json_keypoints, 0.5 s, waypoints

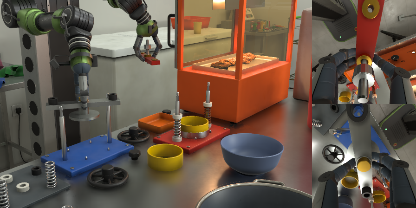R 419 -274 174, -1 1 -100, -83 56 1, 28, tips 0 -23 144, 12 22 146, -12 22 147. L 209 228 213, 0 0 -100, 49 87 0, 29, tips 0 24 144, 12 -22 146, -12 -22 146. Base. Camera 1282 -932 488, -63 72 -29, 75 66 0
{"right": {"points": [419.6, -274.9, 294.1, 438.7, -287.6, 174.0, 399.2, -260.7, 174.3], "thumb": [0.0, -23.2, 144.5], "index": [11.5, 21.7, 146.3], "middle": [-11.5, 21.6, 146.5]}, "left": {"points": [209.0, 227.8, 333.3, 221.1, 249.2, 213.3, 196.8, 206.5, 213.3], "thumb": [0.0, 24.2, 144.4], "index": [11.5, -22.0, 145.9], "middle": [-11.5, -22.2, 146.2]}, "base": [0.0, 0.0, 0.000]}

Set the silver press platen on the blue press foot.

{"right": {"points": [419.8, -268.6, 195.2, 432.5, -279.6, 75.3, 407.1, -258.8, 75.1], "thumb": [0.0, 2.3, 133.5], "index": [11.5, 2.7, 139.0], "middle": [-11.5, 0.7, 138.6]}, "left": {"points": [210.0, 227.4, 334.8, 217.9, 243.2, 214.8, 200.9, 213.2, 214.7], "thumb": [0.0, -9.2, 129.2], "index": [11.5, 6.6, 132.7], "middle": [-11.5, 7.5, 132.5]}, "base": [0.5, -0.5, 0.000]}
